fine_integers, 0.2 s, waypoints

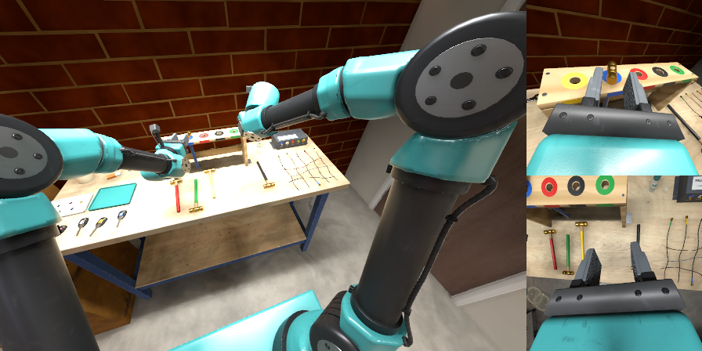R 643 -170 294, 65 9 -75, 14 -99 0, 48. L 767 94 230, 92 -40 1, -40 -92 0, 34. Camera 48 -27 626, 69 -23 -69, -32 -95 0
64303,-17039,29354,-28904,-1955,-10832,4812,76747,9377,23026,19802,-4119,20045,3421

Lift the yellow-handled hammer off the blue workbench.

65464,-14005,26079,-29189,-1747,-10426,4812,73467,10633,23943,19843,-3837,19648,4756
